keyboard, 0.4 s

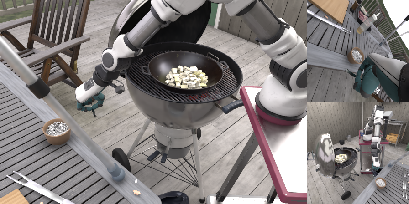R -183 671 837, 5 95 31, -95 14 -27, 0, tips 18 37 106, 20 52 108, 7 44 70, -10 41 61. Camera 1508, 3 60 80, 100 -5 0

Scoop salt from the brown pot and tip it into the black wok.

> d52 w71 e8
